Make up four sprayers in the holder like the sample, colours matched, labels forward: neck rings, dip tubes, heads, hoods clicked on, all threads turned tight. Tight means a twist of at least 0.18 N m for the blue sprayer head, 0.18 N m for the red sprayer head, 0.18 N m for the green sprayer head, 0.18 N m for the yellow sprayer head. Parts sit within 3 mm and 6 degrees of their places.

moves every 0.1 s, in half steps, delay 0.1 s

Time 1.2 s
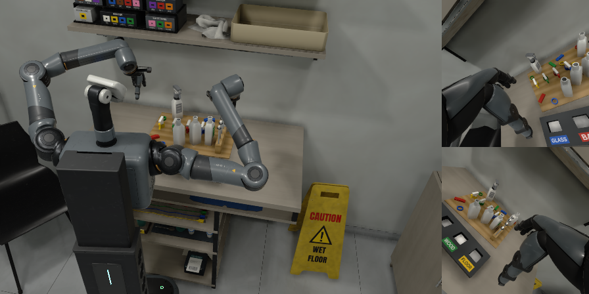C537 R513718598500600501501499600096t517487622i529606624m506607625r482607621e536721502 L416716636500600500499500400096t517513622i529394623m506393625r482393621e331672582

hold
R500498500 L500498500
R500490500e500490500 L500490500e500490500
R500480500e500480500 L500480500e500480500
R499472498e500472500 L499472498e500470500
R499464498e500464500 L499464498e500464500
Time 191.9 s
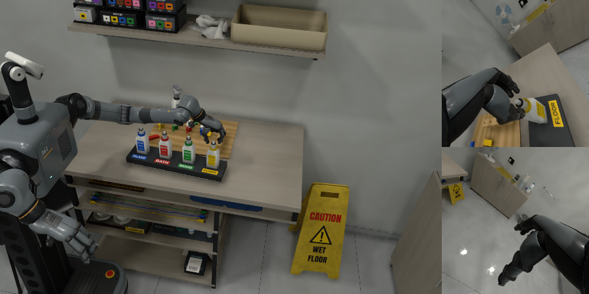C537 R407710416501600500599499484096t517487622i529606623m506607625r482607621e309712408 L500760605503600503401504485037t517480624i526426625m506426625r487459565e397745632

Lr500500501
Lr500500501
hold
L498494501
L498482511500502500500
L497472524500504500500
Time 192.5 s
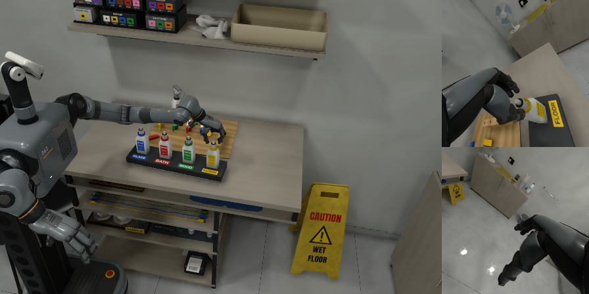C537 R407710416501600500599499484096t517487622i529606623m506607625r482607621e309712408 L500759605503600503401504485038t517481624i526426625m506426625r487460567e397744632

L494492556500508500500e478484528
L490518586498514501500
L486534601498516501500
L487538603498516501500
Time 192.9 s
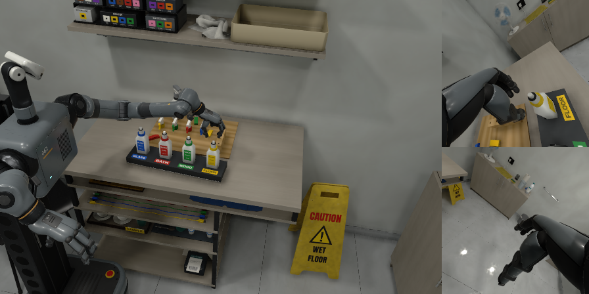C537 R407710416501600500599499484096t517487622i529606623m506607625r482607621e308712408 L499758616503600503400503491038t517481624i526426625m506426625r487460567e392742637

L488540600498516501500
L487538598498514501500
L487538598500514500500
L486538601501514502500
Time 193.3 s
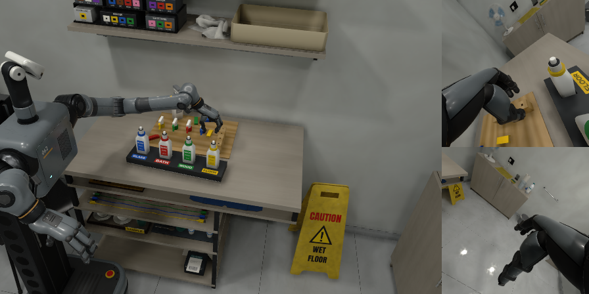C537 R407710416501600500599499484096t517487622i529606623m506607625r482607621e308712408 L496767637502600501400502503038t517481624i526426625m506426625r487460567e385741642

L483538600500512503500
L482538599498510501500
L479538598500508500500
L477538595501508502500
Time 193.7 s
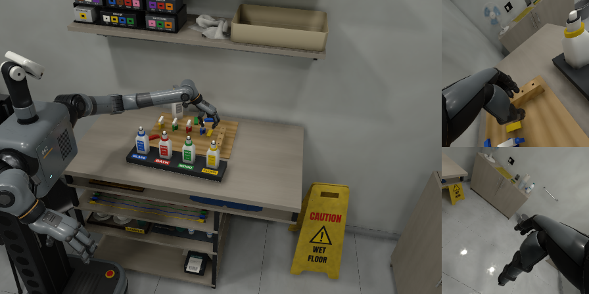C537 R407710417501600500599499484096t517487622i529606623m506607625r482607621e308712408 L493775659501600500401501512038t517481624i526426625m506426625r487460567e383739644

L473536593501506502500
L472536589501504502500
L478530572
L484520550500502500500
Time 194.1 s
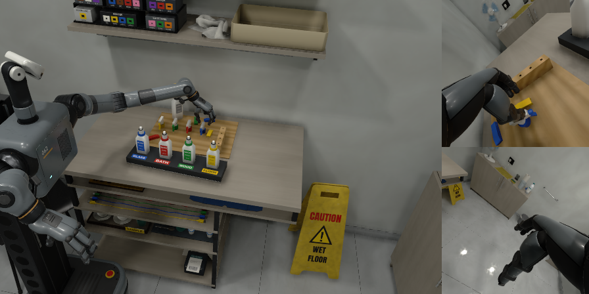C537 R407710416501600500599499484096t517487622i529606623m506607625r482607621e308712408 L488783679500600500401500517038t517481624i526426625m506426625r487460567e386736644

L491510526
hold
L499500498501500502500
L499500498
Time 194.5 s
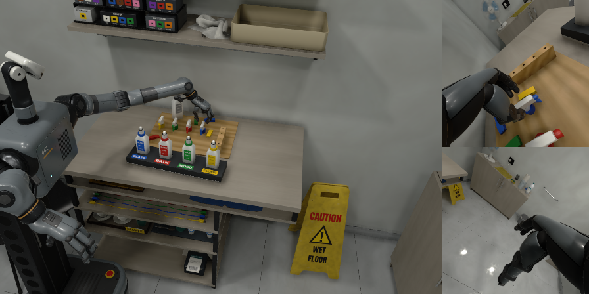C537 R407710416501600500599499484096t517487622i529606623m506607625r482607621e308712408 L486786686500600500402500518038t517481624i526426625m506426625r487460567e389734644

L500502500t500497500i500504500m500503500
L500506500t500495500i499506500m500505500
L500510500500498500500t500495500m500505500
L500518500t500496500i499506500m500505500
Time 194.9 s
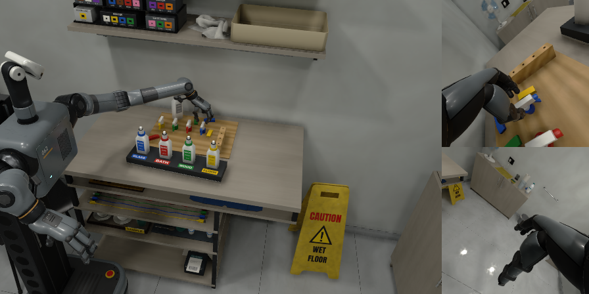C537 R407710416501600500599499484096t517487622i529606623m506607625r482607621e308712408 L485786686500600500402500518033t517478624i526429625m506428625r487460567e389734644

L498522501t500496500i499506500m500505500
L500522500t500496500i499506500m500505500
L500520500t500496500i499506500m500506500
L500514500t500496500i499506500m500506500
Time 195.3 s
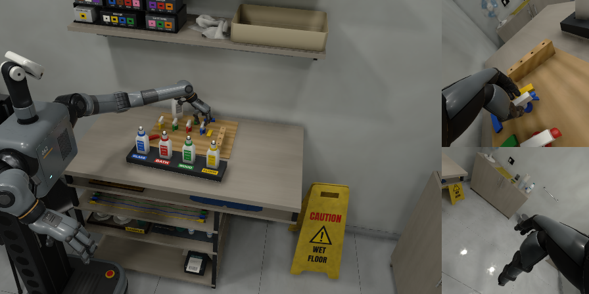C537 R407710416501600500599499484096t517487622i529606623m506607625r482607621e308712408 L485791686500600500401500517020t517473624i525437625m506435625r487460567e390736642

L500506500t500496500i499507500m500506500
L500502500t500495500i499507500m500506500
Lt500498500i500502499m500506500
Lt501495499i500505498m500503499
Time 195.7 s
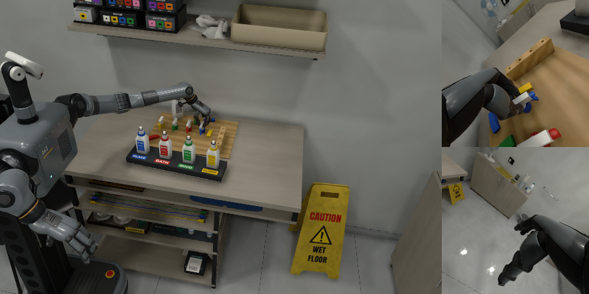C537 R407710416501600500599499484096t517487622i529606623m506607625r482607621e308712408 L486792686500600500401500517012t517470624i524442626m506441625r487460567e390736642

Lt502485495i499509496m500506496r500500498
Lt503475491i499514495m500510494r500500497
Lt503474490i499515494m500511494
Lt503474490i499516494m500512494r500500497
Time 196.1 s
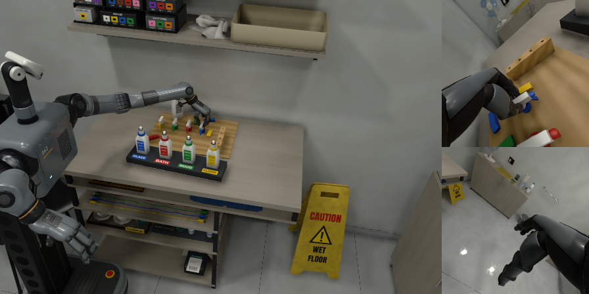C537 R407710416501600500599499484096t517487622i529606623m506607625r482607621e308712408 L485793686500600500401500517009t517468623i524443625m506443625r487460565e390736642

Lr500500497
hold
Lr500500497
hold
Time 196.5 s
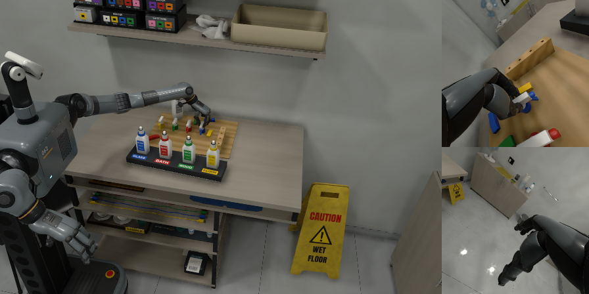C537 R407710416501600500599499484096t517487622i529606623m506607625r482607621e308712408 L485793686500600500401500517008t516468623i524443625m506443624r487460560e390736642

hold
L498474497501498502500r500499498
L494450492501494502500
L482450471500484500500
L469470446500472500500r500499498
